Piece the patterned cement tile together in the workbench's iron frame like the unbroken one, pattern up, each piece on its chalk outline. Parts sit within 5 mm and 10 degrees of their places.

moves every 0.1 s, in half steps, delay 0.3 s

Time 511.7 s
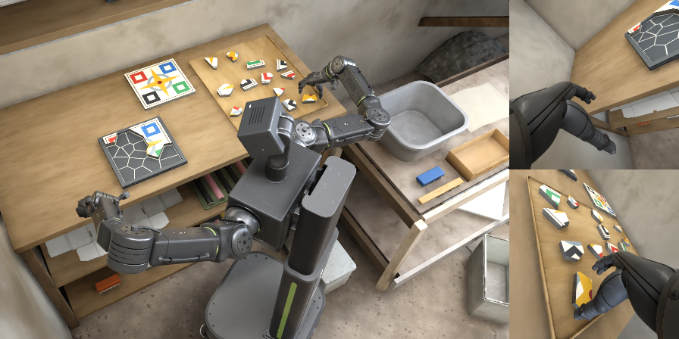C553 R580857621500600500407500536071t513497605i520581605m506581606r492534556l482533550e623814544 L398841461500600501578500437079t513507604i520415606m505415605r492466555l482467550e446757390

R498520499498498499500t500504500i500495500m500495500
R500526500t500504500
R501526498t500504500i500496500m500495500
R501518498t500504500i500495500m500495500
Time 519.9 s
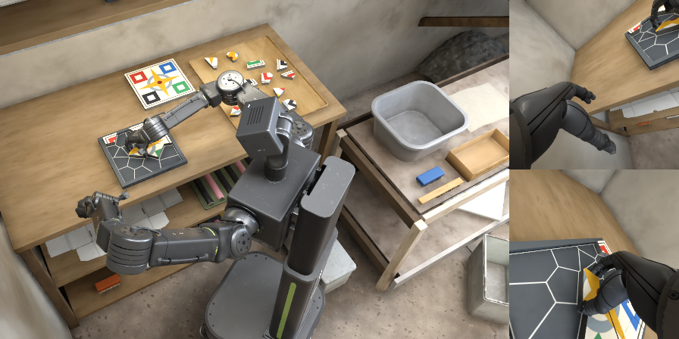C553 R417861542501600501414500552052t513504605i520568605m506569605r492536547l482535543e501801568 L398841461500600501578500437079t513507604i520415606m505415605r492466555l482467550e446757390

Rt500499500
Rt500499500i500502500m500502500
Rt500498500i500503500m500503500
Rt500495500i500508500m500507500r500499501l500500501
Rt500490500i500513500m500512500r500498503l500499503
Ri500512500m500512500r500499505l500499502
Rt500496500i500508500r500499504l501499504
Rl500500503
Rr500500502
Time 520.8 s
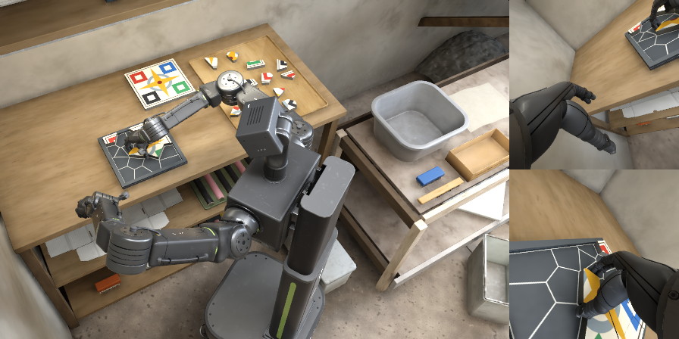C553 R417861542501600501414500552066t513498605i520577606m506577605r492535548l481534544e501802568 L398841461500600501578500437079t513507604i520415606m505415605r492466555l482467550e446757390

Rr500500502
Rl500500501
Rr500500502l501499502
Rr500500502
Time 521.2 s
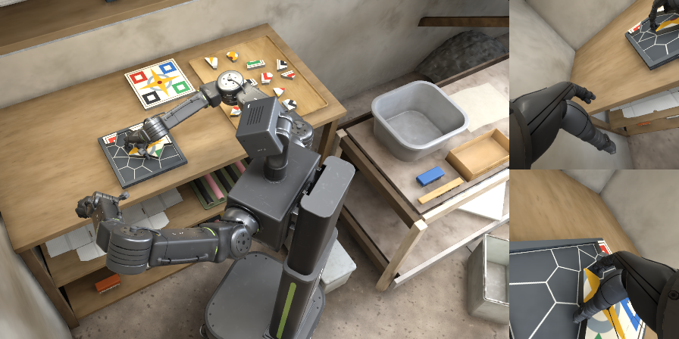C553 R417861542501600501414500552078t513494605i520585606m506585605r492534553l481534548e501802568 L398841461500600501578500437079t513507604i520415606m505415605r492466555l482467550e446757390

R503494499
R503486499e500486500
R504476502
R506470502
R510466507500502500500
R520468519500508500500
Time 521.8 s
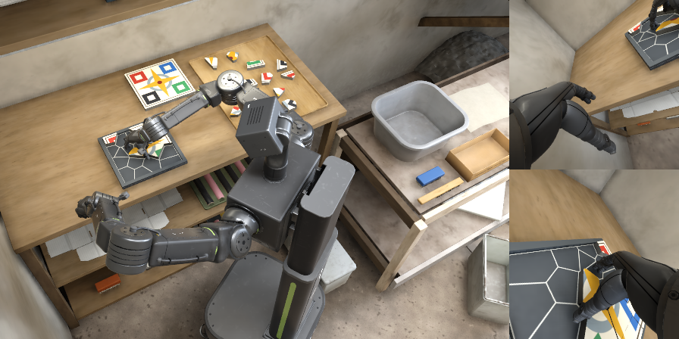C553 R417860541501600501414500552078t513494605i520585606m506585605r492534556l482533550e501801568 L398841461500600501578500437079t513507604i520415606m505415605r492466555l482467550e446757390

R534472537499512502500
R555478559499518502500e546468535
R573484579500524500500e565466545
R590490595500530500500e576458546
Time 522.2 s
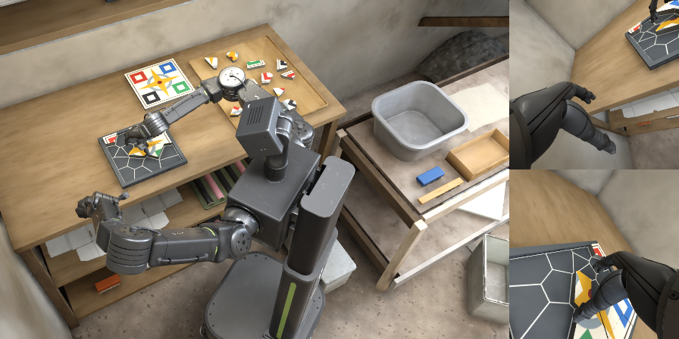C553 R418855543501600501415500553078t513494605i520585606m506585605r492534556l482533550e502797569 L398841461501600501578500437079t513507604i520415606m505415605r492466555l482467550e446757390

R600496606500532500500e587466546
R606498613500534500500e598480546
R607500616499536497500e600494541
R607500616499536497500
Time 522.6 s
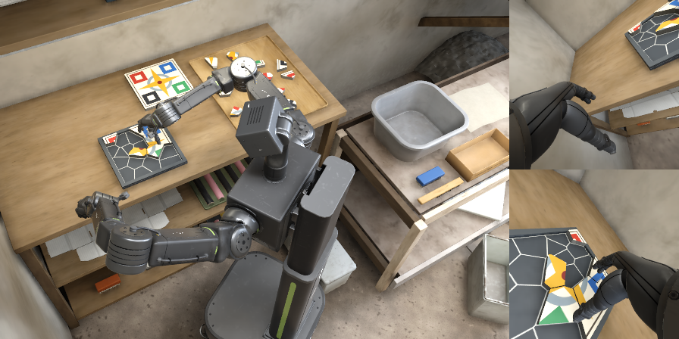C553 R429852556500600501423499564078t513494605i520585606m506585605r492534556l482533550e513792577 L398841461501600501578500437079t513507604i520415606m505415605r492466555l482467550e446757390

R608502614499536497500
R606500613500536500500
R608500614500536500500e602510516
R608500614501536498500e596508509
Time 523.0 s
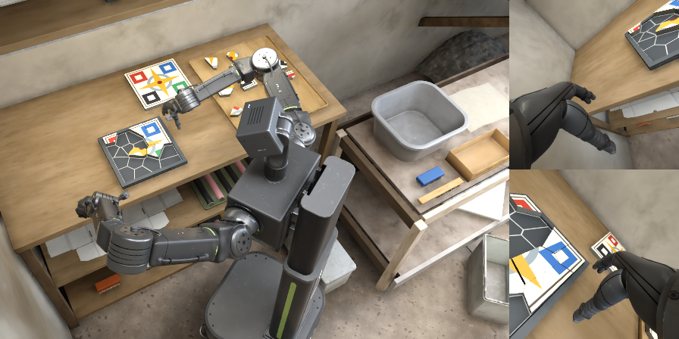C553 R448852576500600500439500579078t513494605i520585606m506585605r492534556l482533550e532789585 L398841461501600501578500437079t513507604i520415606m505415605r492466555l482467550e446757390

R606500613501536498500e588510503
R604506612501536498500e583518499
R602512611500534500500e574518495
R597520603500532500500
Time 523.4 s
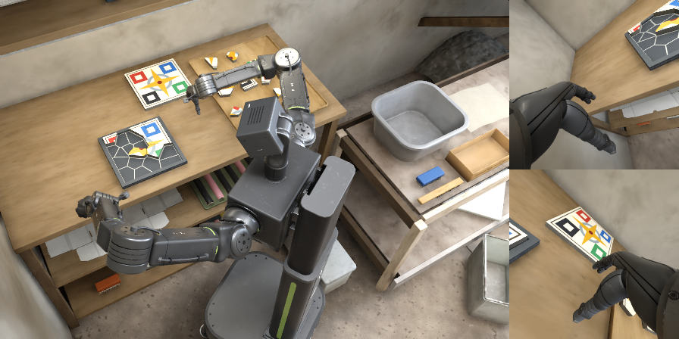C553 R467852597500600499458500591078t513494605i520585606m506585605r492534556l482533550e551792589 L398840461501600501578500437079t513507604i520415606m505415605r492466555l482467550e446757390

R586522589503528499500
R568520570503522499500
R549516549503516499500
R528508527500510500500
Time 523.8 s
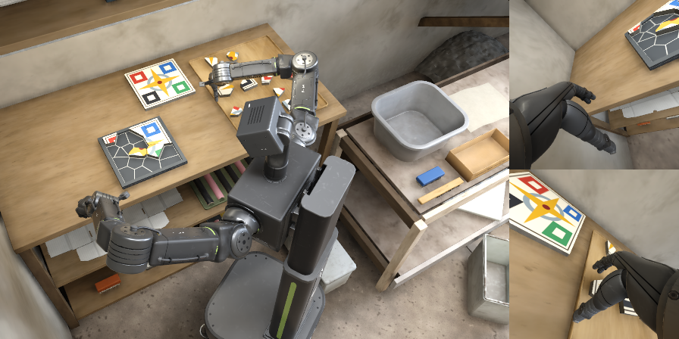C553 R485854618499600499478501598078t513494605i520585606m506585605r492534556l482533550e566795588 L398841461500600501578500437079t513507604i520415606m505415605r492466555l482467550e446757390

hold
R504498502
hold
hold
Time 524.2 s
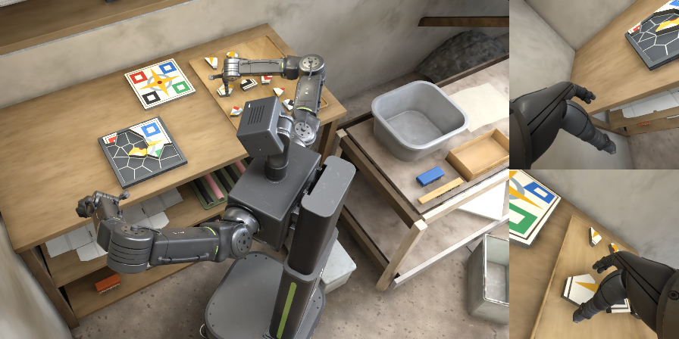C553 R495857628500600499490501599078t513494605i520585606m506585605r492534556l482533550e570797587 L398841461500600501578500437079t513507604i520415606m505415605r492466555l482467550e446757390

hold
hold
R500498496
R498498495
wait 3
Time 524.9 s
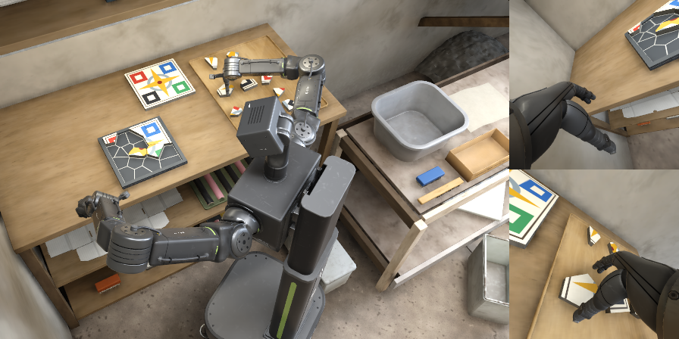C553 R495857628500600499490501600078t513494605i520585606m506585605r492534556l482533550e570797587 L398841461500600501578500437079t513507604i520415606m505415605r492466555l482467550e446757390

R500508500503500499500t500502500i500498500m500497500
R500516500t500504500i500496500m500495500
R500522500i500496500
R500524500t500503500i500496500m500495500
R501518498t500503500i500496500m500495500
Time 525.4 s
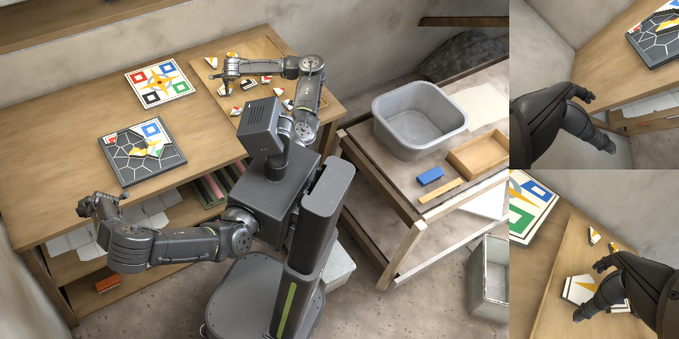C553 R495858628500600500490500600077t513495605i520584606m506584605r492534556l482533550e570797587 L398841461500600501578500437079t513507604i520415606m505415605r492466555l482467550e446757390

R501510498t500503500i500496500m500495500
Rt500503500i500496500m500495500
Rt500503500i500496500m500495500
Rt500503500m500495500
